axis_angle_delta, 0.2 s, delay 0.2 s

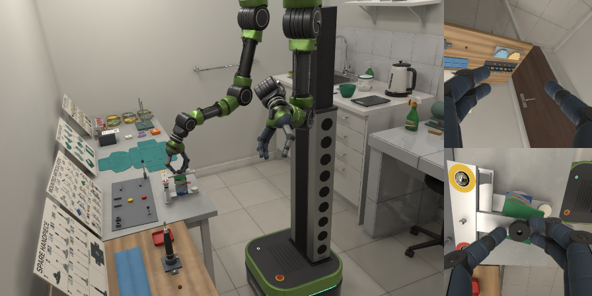R 582 -51 940, -2 0 -100, -99 -15 2, 27, tips 0 -23 146, 12 22 147, -12 22 147. L 388 562 1228, 41 46 -79, -38 87 31, 67, tips 0 42 145, 12 -42 147, -12 -41 147. Base. Camera 859 1481 1705, -29 -87 -40, -94 34 -8

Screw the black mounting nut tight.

right position: -0.1 0.0 0.0; rotation: 0.00 0.01 -1.00 32.3; gripper: 0.6; thumb: 0.0 0.5 -0.1; index: 0.0 -0.4 -0.1; middle: 0.0 -0.4 -0.1
left rotation: -0.43 0.90 0.00 0.1; gripper: 6.7; thumb: 0.0 0.0 0.0; index: 0.0 0.0 0.0; middle: 0.0 0.0 0.0
base: 0.0 0.0 0.0
